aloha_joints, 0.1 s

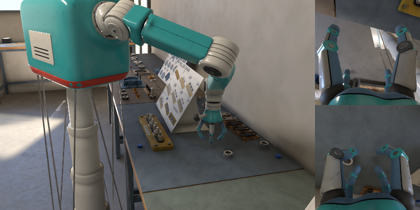R joints 35 68 -70 100 65 -60 6, 358 -399 72, -1 -1 -100, 79 61 -1, 48, tips 0 -31 123, 31 0 123, 0 31 123, -31 0 123. L joints 53 59 -68 129 -110 86 19, 323 228 222, -1 0 -100, 50 -87 -1, 126, tips 0 73 123, 73 0 123, 0 -73 123, -73 0 123. Torso joints 668. Base. Camera -523 -1038 597, 64 69 -34, 74 -68 -1
[0.925, 1.037, -1.180, 2.248, -1.916, 1.506, 0.324, 1.00, 0.000, 0.073, 0.123, 0.073, 0.000, 0.123, 0.000, -0.073, 0.123, -0.073, 0.000, 0.123, 0.615, 1.188, -1.228, 1.750, 1.142, -1.051, 0.107, 0.38, 0.000, -0.031, 0.123, 0.031, 0.000, 0.123, 0.000, 0.031, 0.123, -0.031, 0.000, 0.123, 0.668, 0.000, 0.000, 0.000]

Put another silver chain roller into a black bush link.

[0.925, 1.037, -1.180, 2.248, -1.915, 1.506, 0.323, 1.00, 0.000, 0.073, 0.123, 0.073, 0.000, 0.123, 0.000, -0.073, 0.123, -0.073, 0.000, 0.123, 0.586, 1.192, -1.183, 1.596, 1.224, -1.020, 0.182, 0.38, 0.000, -0.031, 0.123, 0.031, 0.000, 0.123, 0.000, 0.031, 0.123, -0.031, 0.000, 0.123, 0.668, 0.000, 0.000, 0.000]
